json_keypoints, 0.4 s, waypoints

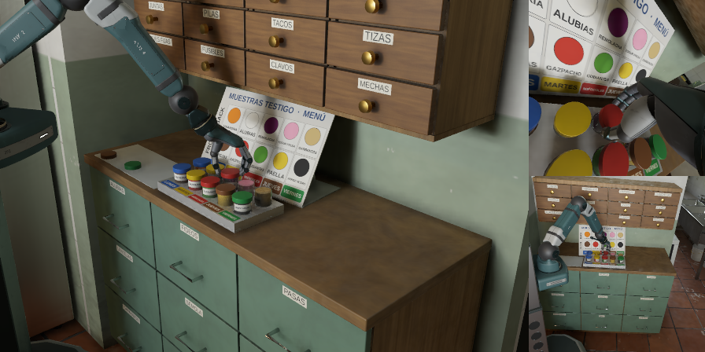R 598 287 931, -1 3 -100, 91 41 0, 47, tips 14 15 124, 21 78 126, 4 77 125. Base. Camera 1117 -1047 1500, -28 88 -38, 95 30 0
{"arm": {"points": [599.4, 283.1, 1051.2, 567.5, 273.5, 931.1, 628.7, 300.6, 931.3], "thumb": [14.3, 15.4, 124.3], "index": [21.3, 77.5, 125.6], "middle": [4.1, 77.2, 125.5]}, "base": [0.0, 0.0, 0.000]}

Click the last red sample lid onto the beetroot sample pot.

{"arm": {"points": [599.5, 283.8, 1031.0, 576.2, 277.9, 911.0, 620.3, 297.5, 911.1], "thumb": [18.6, 54.6, 112.1], "index": [20.4, 51.3, 118.2], "middle": [4.3, 63.0, 121.3]}, "base": [0.0, 0.0, 0.001]}
